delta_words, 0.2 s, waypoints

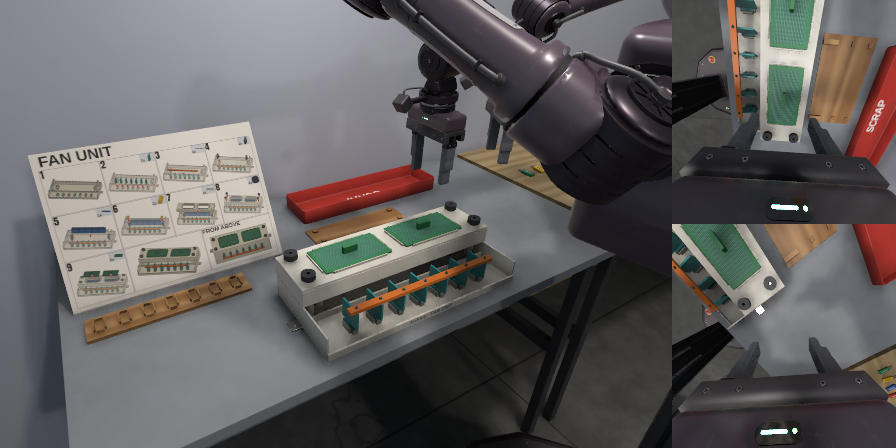R 349 354 917, 0 100 0, -1 0 100, 70. L 185 354 811, 0 100 0, -50 0 87, 70. Base. Camera 569, 0 51 86, 100 -1 0

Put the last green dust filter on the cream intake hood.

done
